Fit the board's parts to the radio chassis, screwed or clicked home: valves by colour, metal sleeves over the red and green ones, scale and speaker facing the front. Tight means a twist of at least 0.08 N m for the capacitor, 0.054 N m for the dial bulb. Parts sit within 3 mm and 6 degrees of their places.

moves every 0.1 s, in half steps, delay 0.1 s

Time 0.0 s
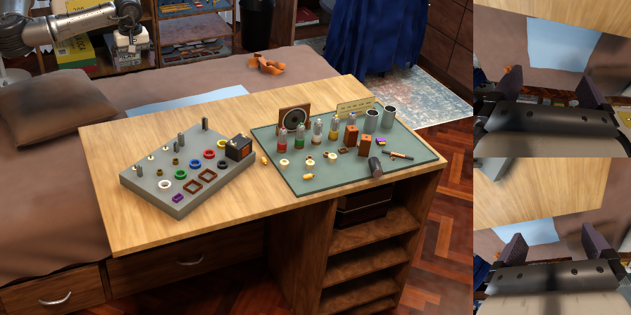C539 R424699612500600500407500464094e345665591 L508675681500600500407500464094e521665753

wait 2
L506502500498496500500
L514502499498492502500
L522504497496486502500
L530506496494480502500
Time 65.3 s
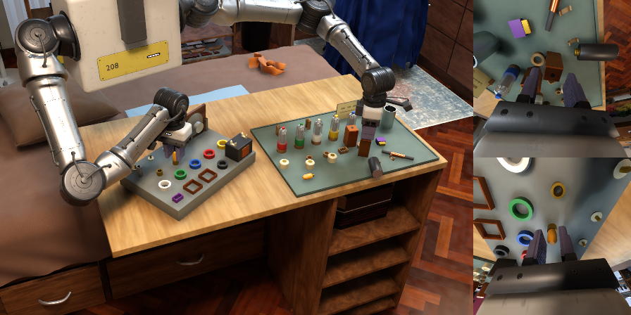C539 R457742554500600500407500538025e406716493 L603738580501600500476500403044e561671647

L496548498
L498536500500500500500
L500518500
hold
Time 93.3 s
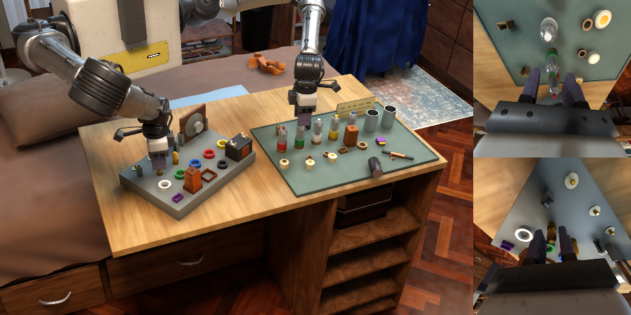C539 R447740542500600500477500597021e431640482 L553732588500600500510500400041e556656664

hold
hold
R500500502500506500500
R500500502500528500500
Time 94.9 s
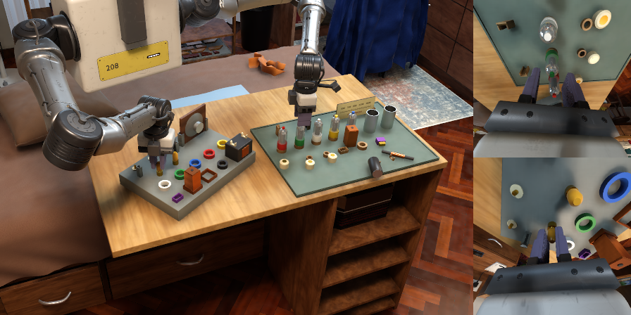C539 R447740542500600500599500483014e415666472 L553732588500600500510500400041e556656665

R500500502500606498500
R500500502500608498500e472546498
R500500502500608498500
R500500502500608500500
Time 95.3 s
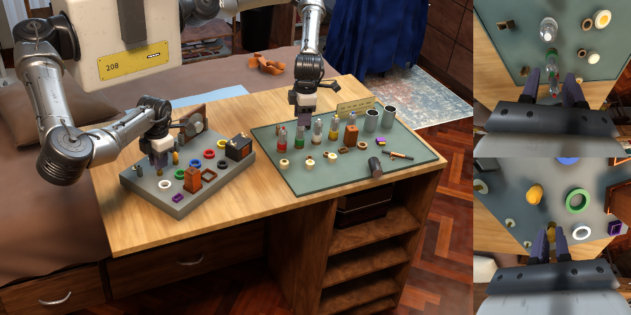C539 R447740542500600500560500420014e409676471 L553732588500600500510500400041e556656665

R500500502500608500500
R500500502500606498500
R500500502500608498500e475546510
R500500502500608500500
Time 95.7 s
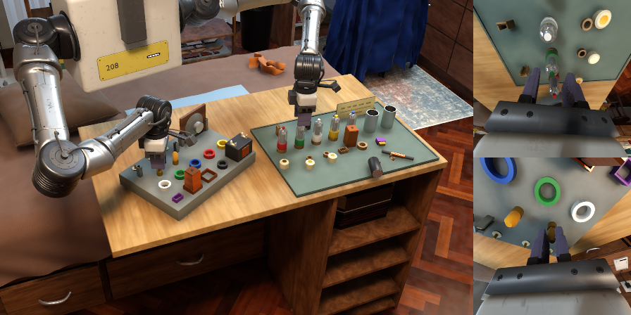C539 R447740542500600500488500401014e403687473 L553732588500600500510500400041e556656664

R500500502500608500500
R500500502500608498500
R500500502500608498500e477546517
R500500502500608500500
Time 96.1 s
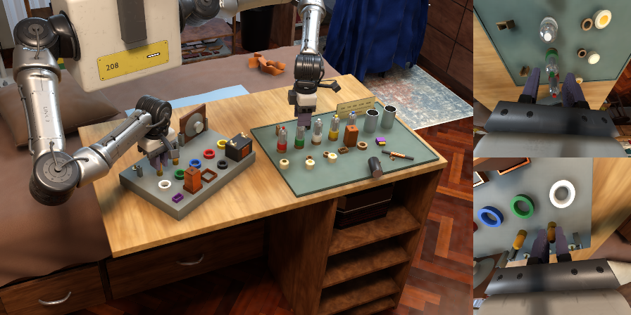C539 R447740542500600500422500437014e398696476 L553732588500600500510500400041e556656664

R500500502500606500500
R500500502500606500500
R500500502500604500500e482546527
R500500502500588500500
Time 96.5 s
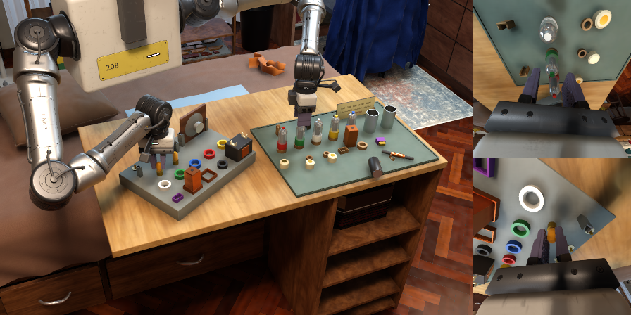C539 R447740542500600500400500508014e394706481 L553732588500600500510500400041e556656664

R500500502500564498510
R500500502500534498500
R500500502500512500500
hold
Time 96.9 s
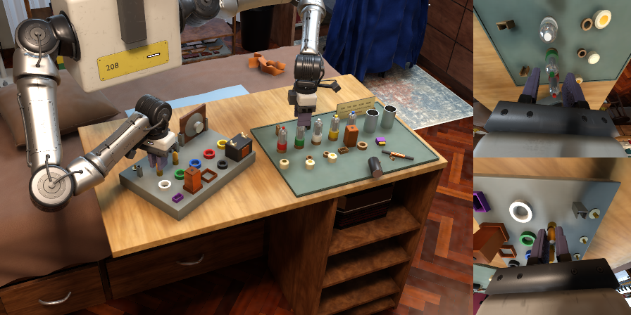C539 R447740542500600500411500546014e391713485 L553732588500600500510500400041e556656664

hold
hold
R500500500500494500500
R500500500500472500500
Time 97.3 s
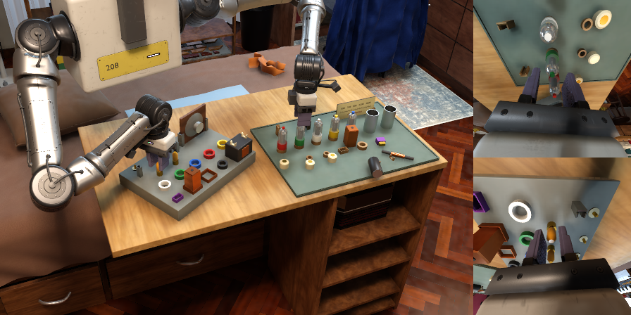C539 R447740542500600500411500546024e391713485 L552732588500600500510500400041e556656664

R500500500500444500500
R500500498500418500500e516458471
R500498498500402500500
R500498498500394500500
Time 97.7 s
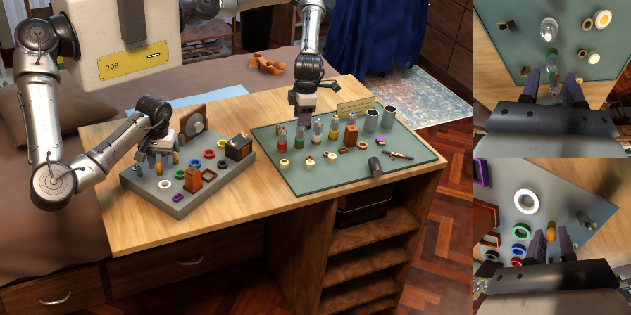C539 R447740542500600500400500504024e393708482 L552732588500600500510500400041e556656664

R500500500502392500500
R500500502502392502500e525448476
R500500500500392500500
R502498500500394500500
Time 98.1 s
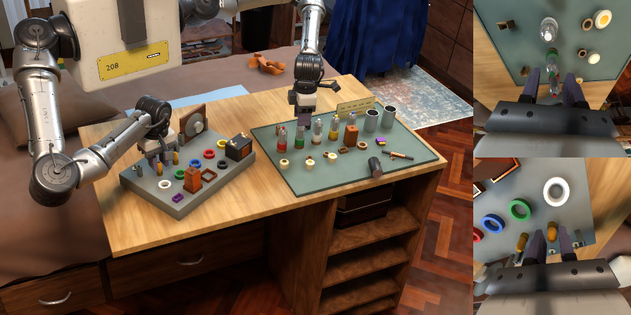C539 R447740542500600500426500433024e397698476 L552732588500600500510500400041e556656664

R500500500500394500500
R500500500500394500500e527448486
R500500500500392500500
R500498500500392500500
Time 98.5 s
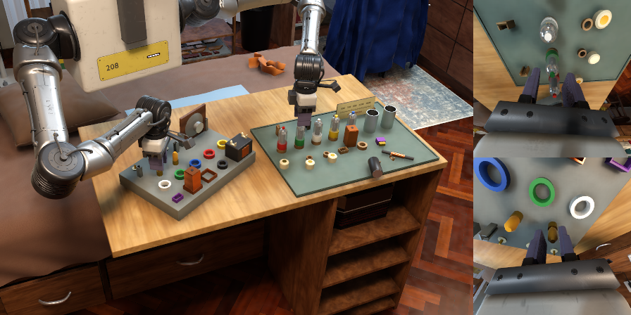C539 R447740542500600500492500400024e403688473 L552732588500600500510500400041e556656664

R500498500500392502500
R500500500500392502500
R500500500500392500500e528448496
R500500500500392500500
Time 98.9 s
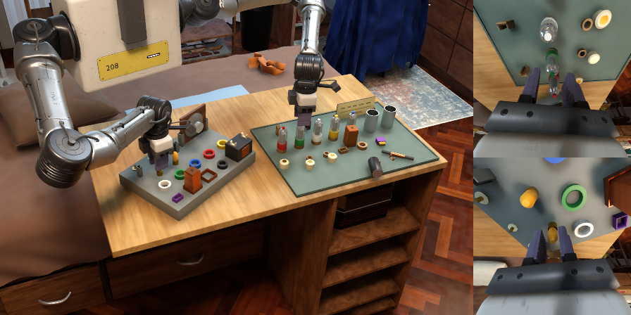C539 R447740542500600500563500423024e408678471 L553732588500600500510500400041e556656664

R500500500500392500500
R500500500500392500500
R500498500500392500500
R500498500500392500500
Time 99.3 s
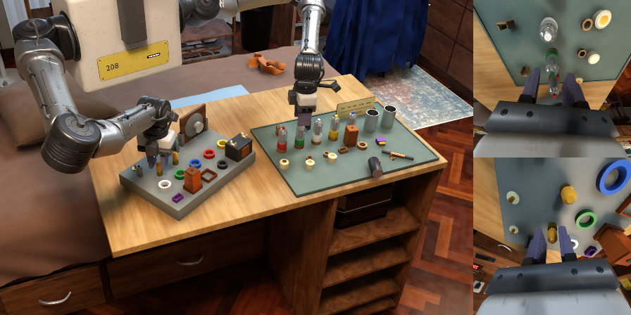C539 R447740542500600500599500489024e414668472 L553732588500600500510500400041e556656664

R500500500500394502500
R500500500500392502500e533448514
R502500500500392500500
R500500500500394500500
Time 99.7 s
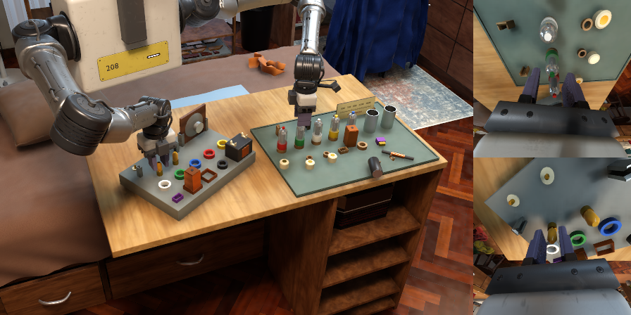C539 R447740542500600500579500561024e420658474 L553732588500600500510500400041e556657665

R500500500500394500500
R500500500500392500500
R500498500500396500500
R500498500500414500500
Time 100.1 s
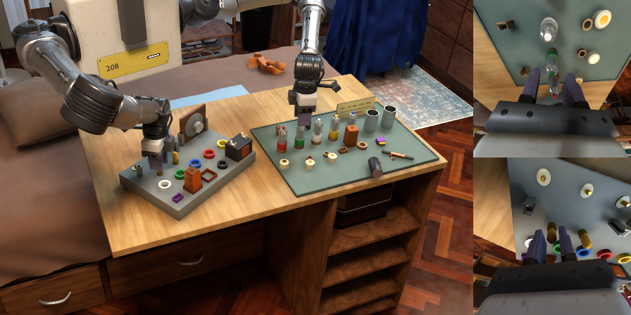C539 R447740542500600500516500599024e427647478 L553732588500600500510500400041e556657665

R500500500500436500500
R500500500500466502500
R500500500500488502500
hold
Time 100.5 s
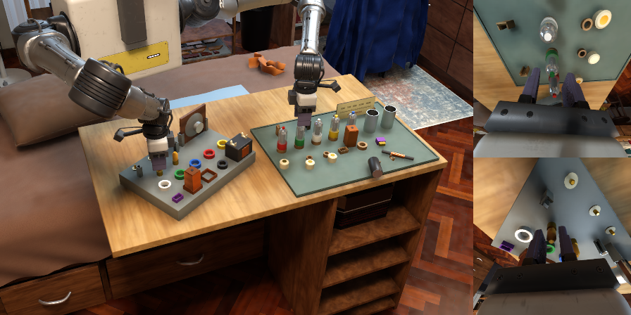C539 R447740542500600500477500597024e431641482 L553732588500600500510500400041e556657665

hold
R500500500500500500476
hold
hold
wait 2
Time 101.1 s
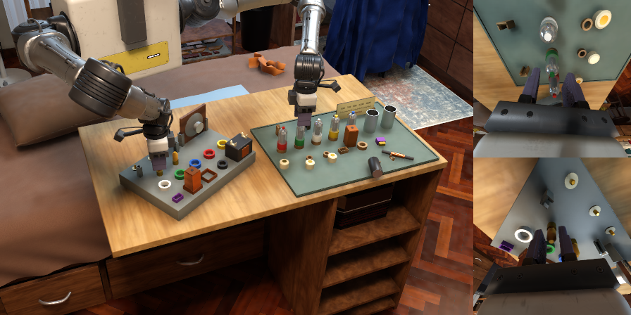C539 R447740542500600500477500597021e431641482 L553732588500600500510500400041e556657665

hold
R500500502500514500500
R500500502500542500500
R500500502500570498500
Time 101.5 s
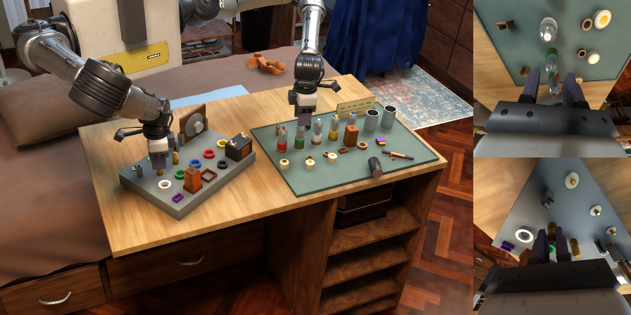C539 R447740542500600499480500598014e431641482 L553732588500600500510500400041e556657665

R500500502500592498500
R500500502502604500500
R500500502502608500500
R500500502500608500500
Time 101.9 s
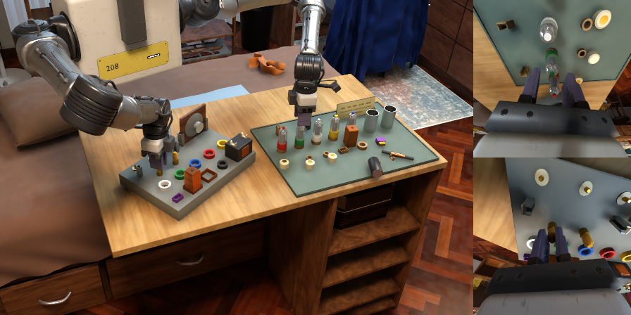C539 R447740541500600500538500592014e425649477 L553732588500600500510500400041e556657665

R500500502500608500500
R500500502500610500500
R500500502500610500500
R500500502500608500500
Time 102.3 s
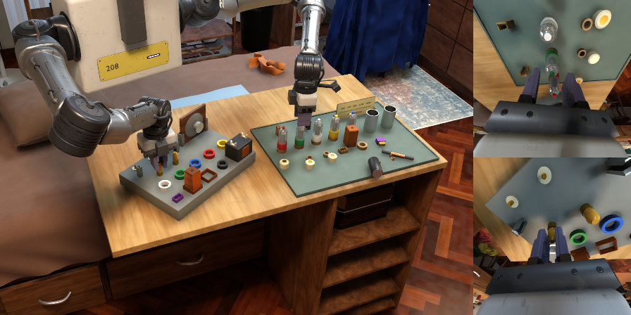C539 R447740541500600500592500540014e419660473 L552732588500600500510500400041e556657665

R500500502500608500500
R500500502500608500500
R500500502500608500500
R500500502500608500500
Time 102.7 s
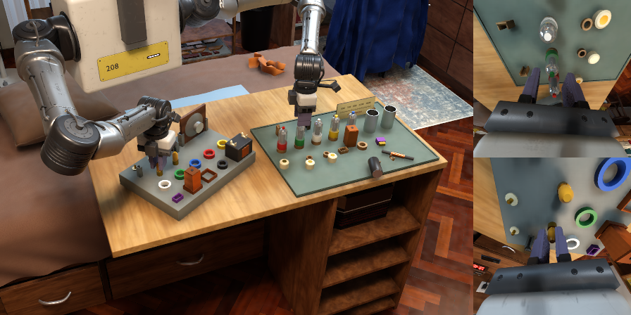C539 R447740542500600500594500465014e412670471 L553732588500600500510500400041e556657665

R500500502500608500500e474546502
R500500502500606498500
R500500502500608498500
R500500502502608500500
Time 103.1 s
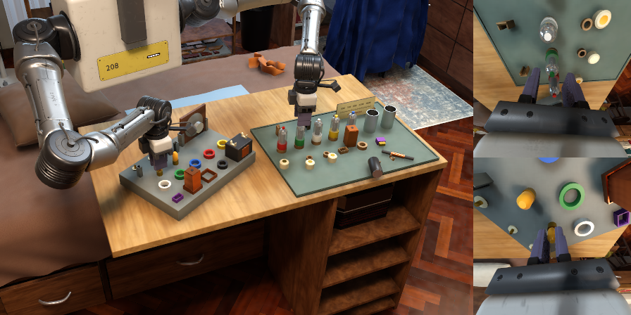C539 R447740542500600500543500410014e407680472 L553732588500600500510500400041e556656665

R500500502502608500500e474546508
R500500502500608498500
R500500502500608500500
R500500502500606500500
